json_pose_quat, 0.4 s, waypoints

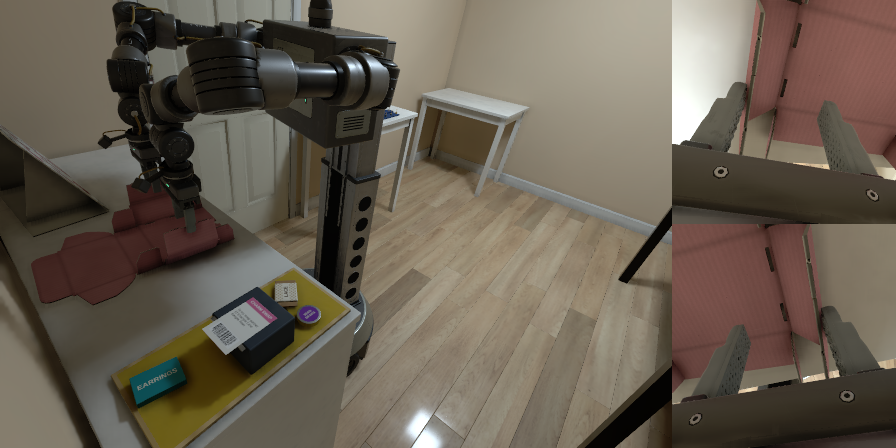R 514 -126 917, 0 6 -100, 10 -99 -6, 61. L 492 106 919, 1 -5 -100, 10 -99 5, 60. Base. Camera 639 868 1407, -53 -64 -55, -80 59 9
{"right": {"position": [0.514, -0.126, 0.917], "rotation": [0.029, -0.998, -0.048, 0.000], "gripper": 0.061}, "left": {"position": [0.492, 0.106, 0.919], "rotation": [0.027, 0.998, 0.049, 0.003], "gripper": 0.060}, "base": [0.000, 0.000, 0.000]}

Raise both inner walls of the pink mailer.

{"right": {"position": [0.509, -0.067, 0.923], "rotation": [0.030, -0.998, -0.048, 0.000], "gripper": 0.060}, "left": {"position": [0.497, 0.047, 0.924], "rotation": [0.028, 0.998, 0.049, 0.002]}}
